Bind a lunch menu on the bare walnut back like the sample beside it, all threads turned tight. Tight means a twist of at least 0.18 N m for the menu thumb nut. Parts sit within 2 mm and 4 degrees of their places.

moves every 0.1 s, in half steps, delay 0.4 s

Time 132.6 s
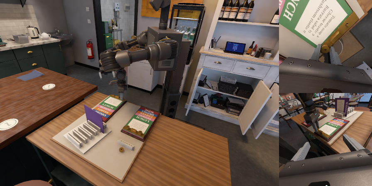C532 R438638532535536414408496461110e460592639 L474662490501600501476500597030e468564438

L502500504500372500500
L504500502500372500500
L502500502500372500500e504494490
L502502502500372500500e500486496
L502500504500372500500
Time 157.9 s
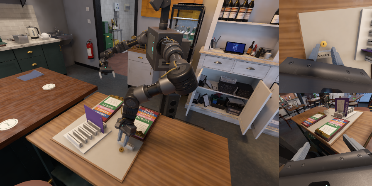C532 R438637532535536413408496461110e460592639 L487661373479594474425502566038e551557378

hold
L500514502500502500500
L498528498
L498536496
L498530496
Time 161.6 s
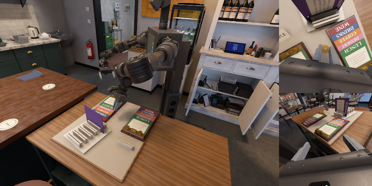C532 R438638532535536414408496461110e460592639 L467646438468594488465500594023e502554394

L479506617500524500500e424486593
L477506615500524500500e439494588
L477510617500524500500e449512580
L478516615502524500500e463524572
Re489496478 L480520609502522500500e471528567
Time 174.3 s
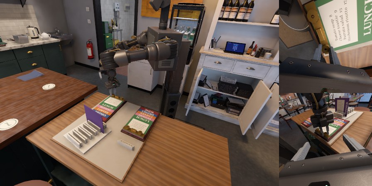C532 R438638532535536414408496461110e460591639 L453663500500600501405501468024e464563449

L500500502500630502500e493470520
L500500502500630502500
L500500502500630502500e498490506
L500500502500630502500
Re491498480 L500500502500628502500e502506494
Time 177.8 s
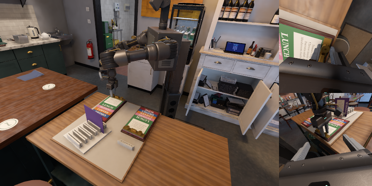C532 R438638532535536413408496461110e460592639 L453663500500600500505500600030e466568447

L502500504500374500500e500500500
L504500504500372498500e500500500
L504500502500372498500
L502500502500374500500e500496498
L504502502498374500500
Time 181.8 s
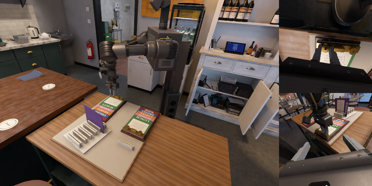C532 R438637532535536413408495461110e460591639 L453663500500600500573500431025e462553455

L502502504500488500505
L502500504500446500500
L502500502500402500500
L504500500500378500500
L504502502500374500500
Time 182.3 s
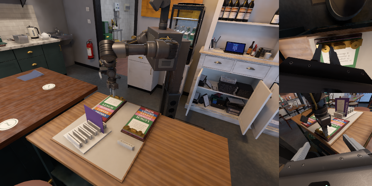C532 R438637532535536414408496461110e460591639 L453663500500600500570500428029e462553455

L504502502500372500500
L504502504500372500500
L502500504500374500500
L502500502498372500500e506522490
L504500502498372500500
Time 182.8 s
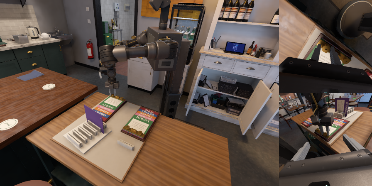C532 R438637532535536414408496461110e460591639 L453663500500600500596500528030e464560450

L504500502498374500500
L504502502500372500500
L502502502500372500500e504508492
L502502502500374500500
L502500504500372500500e498492502
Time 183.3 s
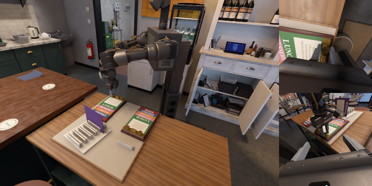C532 R438638532535536413408496461110e460591639 L453663500500600500518500598030e465567448

L504500504500372500500
L502498504498374500500e502502496
L504502502500372498500e500502500
L502502502500374500500
L502500502500374500500e500496498
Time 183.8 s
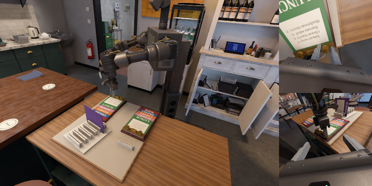C532 R438637532535536413408496461110e460591639 L453663500500600500421500561030e466568447

L504500502500372500500
L502498502500372500500e498494502
L504502504500374498500e500500500
L502500504500372498500
L504500502500382500470
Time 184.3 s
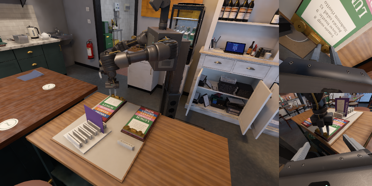C532 R438637532535536414408496461110e460591639 L453663500500600501410500457030e466568447

L504502500498418500500
L504502502498472500500
L502500504500540500500e496486502
L502500502500594500500
L502500502500624500500
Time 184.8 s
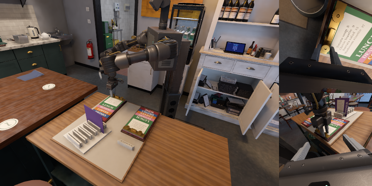C532 R438638532535536413408496461110e460591639 L453663500500600500476500403027e467571446

L502500502500630500500
L502500502500630500500e492470510
L502500500500628500500
L502500500500630502500
L500500500500630502500
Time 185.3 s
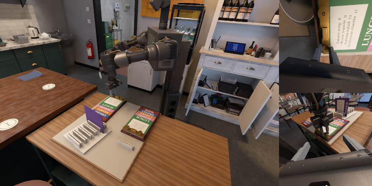C532 R438637532535536413408496461110e460591639 L453663500500600500418500443024e465567447

L500502500500628502500e494472512
L500502500500628502500
L500502500500628502500
L500502502500628502500
L500502502500628502500e498492506
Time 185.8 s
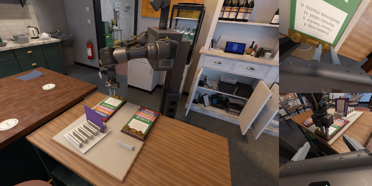C532 R438637532535536413408495461110e460591639 L454663500501600501413500550024e464560450

L500502502500628502500
Re489496480 L498502502500630502500e500504498
L498502502500630502500
L498502504502630502500e502506494
L500502504502628502500e500502498
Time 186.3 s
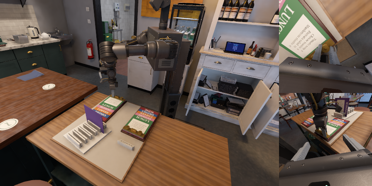C532 R438638532535536414408496461110e460591639 L454663500501600500505500600024e463555454

Re489500478 L500502504500628500500e502510492
Re491498480 L500502504500628500500e502508494
L500502504500628500500e502510494
Re489500480 L500502504500628500500e502504496
L502502504500630500500e502506496
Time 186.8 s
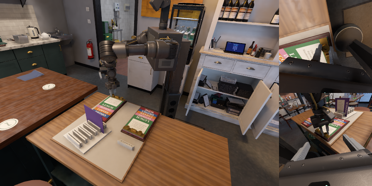C532 R438637532535536414408496461110e460591639 L453663499500600499596500528024e463554454

L502502504500622500500
L502502504500578500500
L502502504500532500500
hold
hold
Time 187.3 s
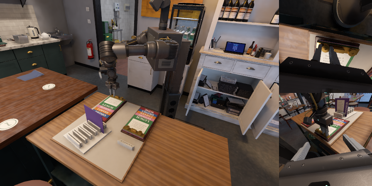C532 R438637532535536414408496461110e460591639 L453663499500600500576500435024e463554454

L502502504500498500510
L502502504500488500506
L502500504500448500500
L504500502500404500500
L506500500500378500500
L506502500500374500500
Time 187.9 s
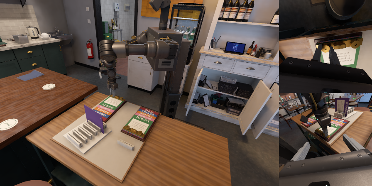C532 R438637532535536414408496461110e460591639 L453663500500600500567500426027e462553455

L504502500500372500500
L502502502500378500500
L502500502498406500500
L502500504498436500500
L504500504500454500500
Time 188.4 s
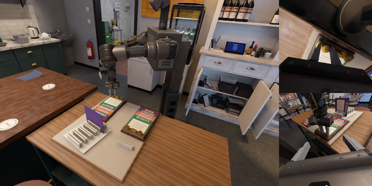C532 R438637532535536414408496461110e460591639 L453663500500600500600500503030e464560450

L504502504500458500500
L504502502500458500500
L502500502500452500500
L502500502500426500500
L504500502500396500500e506520494
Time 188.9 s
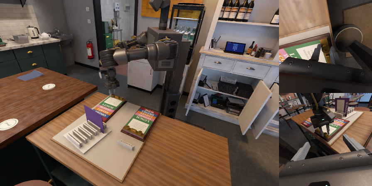C532 R438638532535536413408496461110e460591639 L453663500500600500576500565030e465565448

L504502502498378500500
L502500502498372500500e500502502
L504502502500372500500
L502498502500374500500e498490500
L504502502500372500500
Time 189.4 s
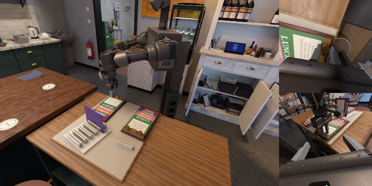C532 R438637532535536414408496461110e460591639 L453663500500600500521500598030e466568447

L502500504500372500500e500500500
L504502502500372500500e502504496
L502500502500374500500
L504500504500374498500e500498500
L504502502500374498500
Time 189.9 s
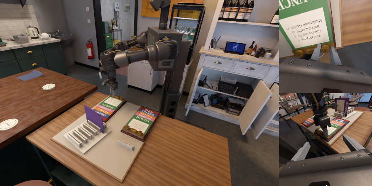C532 R438638532535536413408496461110e460591639 L453663500500600500422500563030e466569447

L502498504500374500500e498492502
L504502502498374500500e500502500
L502498502498372500500
L504502502500380500470e504514496
L502502502500418500500
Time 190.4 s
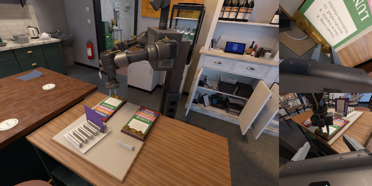C532 R438637532535536413408496461110e460591639 L453663500500600501409500459030e466569446

L502500502500472500500
L502500502500540500500
L502500502500594500500e494476504
L502500502500624500500
L502500502500628500500
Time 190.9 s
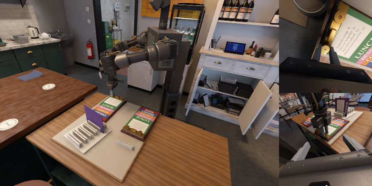C532 R438637532535536414408496461110e460591639 L453663500500600500475500403025e466570446

L502500502500630500500
L502500502500630500500e494472508
L502500502500630500500
L500500500500630500500e493470516
L500500500500628500500
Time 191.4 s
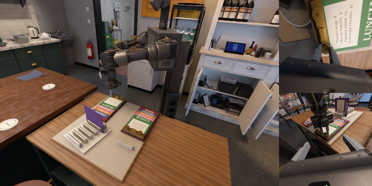C532 R438637532535536413408495461110e460591639 L453663500500600500411500455024e465564449

L500500502500628502500
L500500502500630502500
L500500502500628502500e498490506
L500500502500628502500
L500500502500628502500e500502500
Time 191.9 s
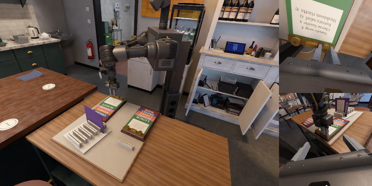C532 R438637532535536413408495461110e460591639 L454663500501600500428500569024e463557452

L500500502500630502500e502508494
L500500502500630502500e502508494
L500500504502630500500e502506494
L500500504500630500500e502502496
L502500504500628500500e502506494
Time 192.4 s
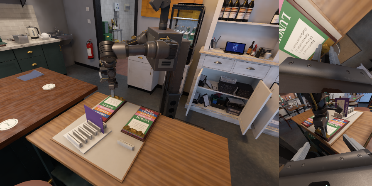C532 R438637532535536413408495461110e460591639 L454663500500600499530500595024e463555454

L502500504500630500500
Re489500480 L502500504500630500500e500502496
L502500504500628500500e502506494
L504502502500628500500
L502502502500622500500
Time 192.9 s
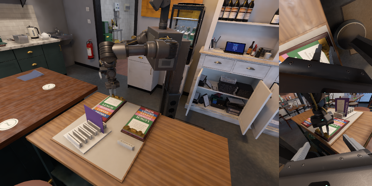C532 R438638532535536414408496461110e460591639 L453663499500600499597500525024e463555454

L502502502500582500500
hold
hold
hold
L502502502500504500510
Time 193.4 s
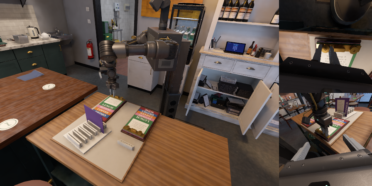C532 R438637532535536414408495461110e460591639 L453663500500600500567500425023e462553455

L502502502500504500507
hold
hold
L504496502
L504488502
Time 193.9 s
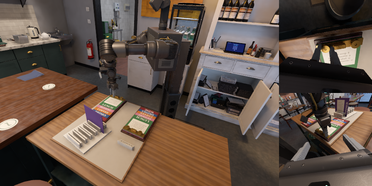C532 R438638532535536413408496461110e460591639 L453663500500600500564500423030e462553455

L504478502
L504472502
L502462502500498502540
L502454498502494504540
L500444492504488510540
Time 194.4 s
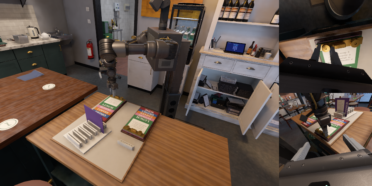C532 R438637532535536414408496461110e460591639 L453661500500600500564500423030e462551455

L501436484507482516535
L501432480507478522500e520448447
L501432478509476524500e522454451
L501438480509476522500e524456449
L501450484509478518500
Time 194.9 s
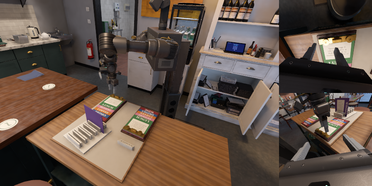C532 R438638532535536413408496461110e460591639 L453647497491600504570509430079e465541448

L500462488507484516500
L500472492504488512500
L502482496502492508500
L504492500
hold
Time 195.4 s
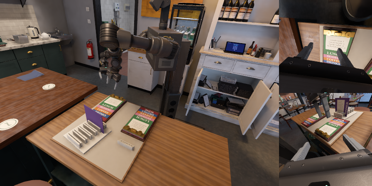C532 R438637532535536414408496461110e460591639 L452634492475596508579525443079e469530439

hold
hold
hold
hold
hold
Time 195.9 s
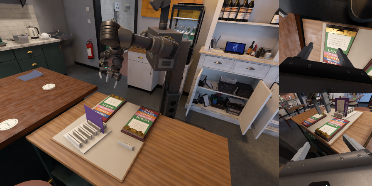C532 R438637532535536413408496461110e460591639 L452632491471595508580529447079e470528438

hold
hold
hold
hold
hold
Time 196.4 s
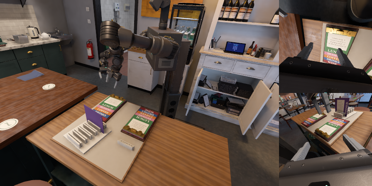C532 R438638532535536413408496461110e460591639 L452632491471595508580528446079e470528438

done
